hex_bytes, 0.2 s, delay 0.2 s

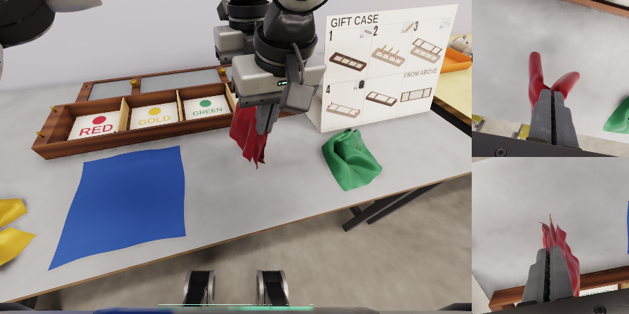R 51 228 248, -3 99 10, -97 0 -26, 3. L 24 229 350, 3 99 -10, 97 0 26, 2. Base. Head 0 52. Camera 412, 0 79 62, 100 0 0

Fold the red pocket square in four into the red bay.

7FF8017EA800800800FDF8008007F3800800800FD7800800800800800
